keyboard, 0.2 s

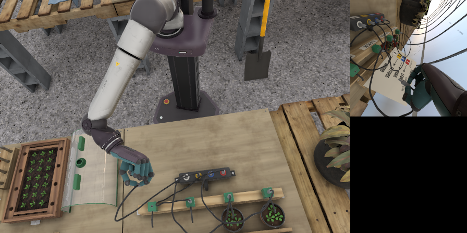R -183 670 139, 8 41 -91, 100 -5 7, 1, tips 18 34 107, 19 55 109, 7 45 63, -10 43 55, -22 42 50. Base. Camera 958, -10 87 49, 99 11 0

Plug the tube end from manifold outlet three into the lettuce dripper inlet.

> d1 f44 s16 k4 q1 x1
